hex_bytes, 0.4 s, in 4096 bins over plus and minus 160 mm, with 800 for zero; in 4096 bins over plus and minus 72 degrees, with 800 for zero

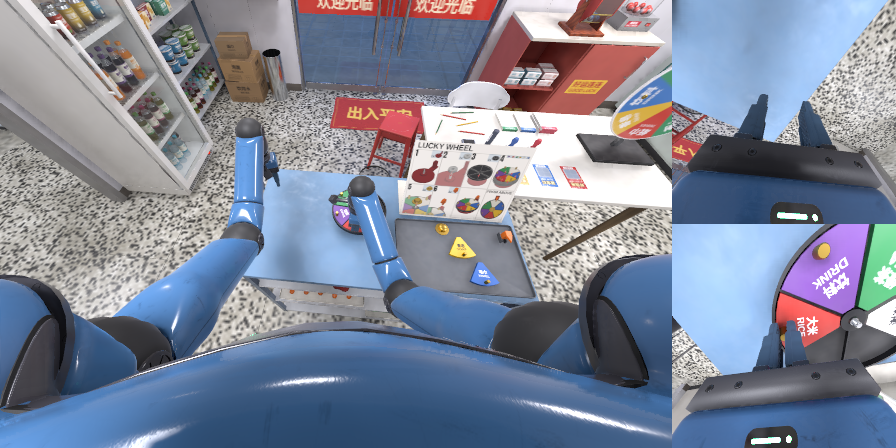R 73 734 415, 0 100 0, 17 0 99, 11. L -244 645 548, 0 100 0, -97 0 -26, 44. Base. Camera 809, 0 87 50, 100 0 0

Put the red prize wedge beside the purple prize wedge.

8018047FE7FE7FC800B5D800800800800800800873800800800
